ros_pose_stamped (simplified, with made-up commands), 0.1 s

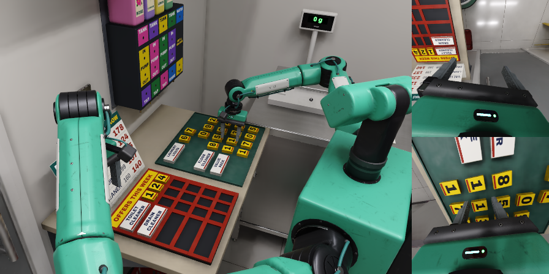R 558 -369 954, 1 0 -100, 97 23 1, 53. L 520 359 1211, 0 0 -100, 0 100 0, 110. Camera 65 701 1730, 41 -72 -56, -85 -52 5
right_pose: {position: {x: 0.5579, y: -0.3688, z: 0.9539}, orientation: {x: 0.619, y: 0.785, z: 0.004, w: 0.001}}
right_gripper: {position: 0.0528}
left_pose: {position: {x: 0.5199, y: 0.3586, z: 1.2111}, orientation: {x: 0.000, y: -1.000, z: 0.000, w: 0.001}}
left_gripper: {position: 0.1100}

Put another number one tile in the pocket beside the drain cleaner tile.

right_pose: {position: {x: 0.5582, y: -0.3934, z: 0.9498}, orientation: {x: 0.619, y: 0.786, z: 0.002, w: 0.002}}
left_pose: {position: {x: 0.5201, y: 0.3588, z: 1.2110}, orientation: {x: 0.000, y: -1.000, z: 0.000, w: 0.001}}
